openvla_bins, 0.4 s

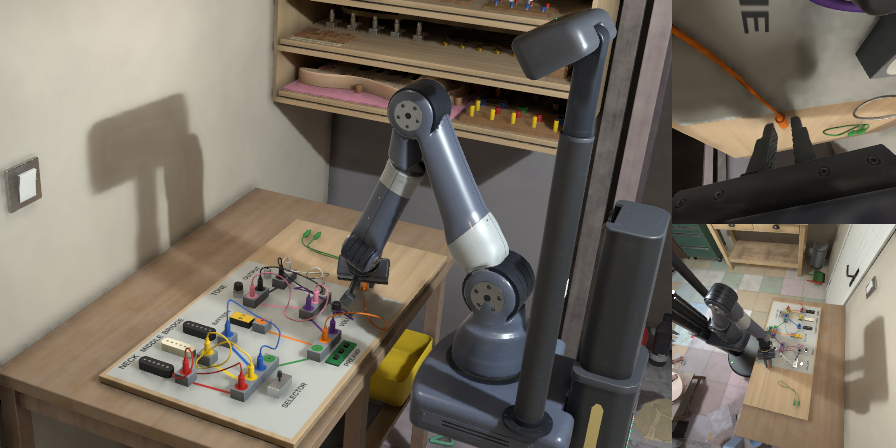R 66 132 2058, 6 34 94, -99 -10 10, 20. Base. Camera 1035, 5 -90 -43

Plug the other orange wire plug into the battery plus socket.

127 133 130 128 128 128 46 128 128 128
